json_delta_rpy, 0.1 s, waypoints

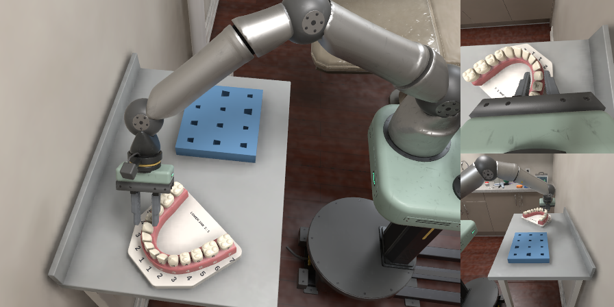R 656 326 94, -3 59 -81, 100 4 0, 28. Base. Camera 428 694 904, 7 -57 -82, -99 -13 0

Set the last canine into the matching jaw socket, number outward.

{"arm": {"position": {"x": -10.8, "y": -10.4, "z": 30.0}, "rotation": {"roll": 0.0, "pitch": 0.1, "yaw": 0.1}, "grip": 0.55}, "base": {"forward": 0.5, "left": 0.0, "turn_left": 0.0}}
